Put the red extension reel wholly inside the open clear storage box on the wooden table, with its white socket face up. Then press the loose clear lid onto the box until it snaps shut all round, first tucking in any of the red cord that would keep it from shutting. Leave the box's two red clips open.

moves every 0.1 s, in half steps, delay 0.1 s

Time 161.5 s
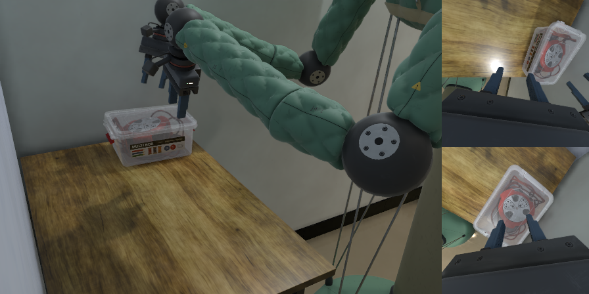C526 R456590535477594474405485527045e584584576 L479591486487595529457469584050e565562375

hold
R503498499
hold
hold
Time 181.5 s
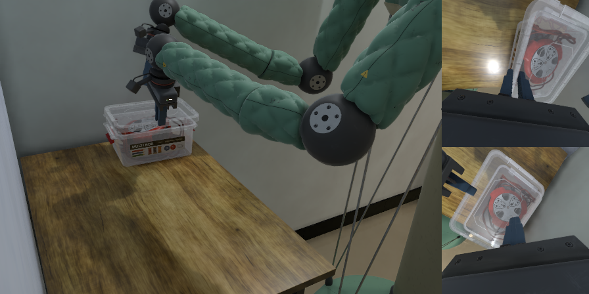C526 R450592539474594478406481530000e582586561 L464610510489595528458470586012e555564401

L494506517
L499502508
hold
L501496498501500498500
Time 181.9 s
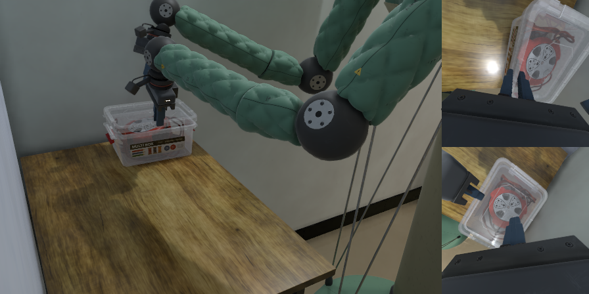C526 R450592539474594478406481530000e582586561 L463612513488595528458470586012e554564404

L501496498
hold
hold
hold
L503494497
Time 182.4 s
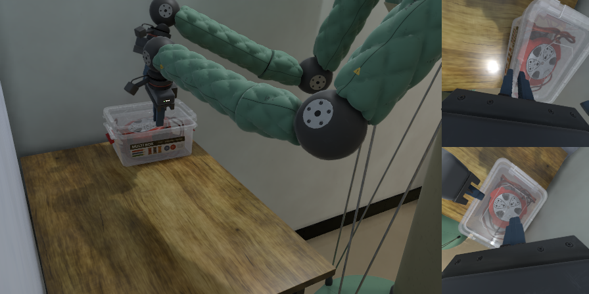C526 R450592539474594478406481530000e582586561 L462612513489595528458470586012e554564404

R503494497 L502494494
hold
hold
hold
R503508497 L503500499
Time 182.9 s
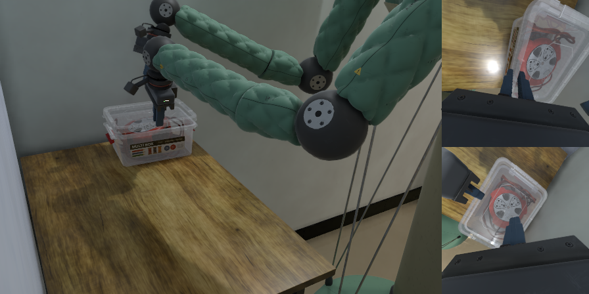C526 R450592538474594478406481530000e582586561 L462611513489595528458470586012e554563404

R504520495 L503504499501502503500
R504530493498500499500 L504508499
R506534494e499500502 L503506499
R506538494498500499500 L503506499
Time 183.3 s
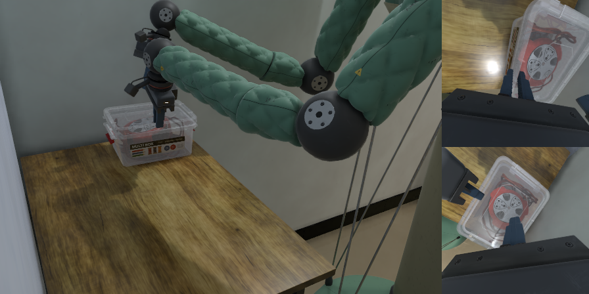C526 R450597538475594477406482530000e584587561 L463613513489595528459470586012e554564404

R504538495 L503506499
R504536493499498497500 L503506499
R504534493 L503506499
R504532493 L503506499
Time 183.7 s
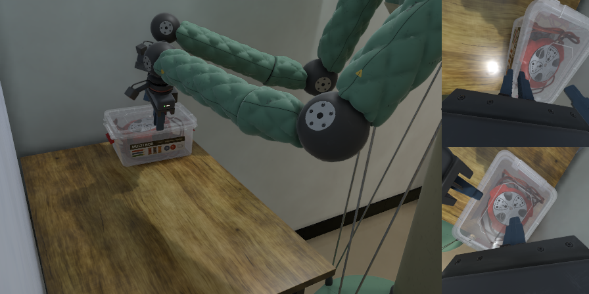C526 R451605537476594476406484529000e586587560 L462615513489595528459470586012e555564404

R504526495 L503506497
R503512497
hold
hold
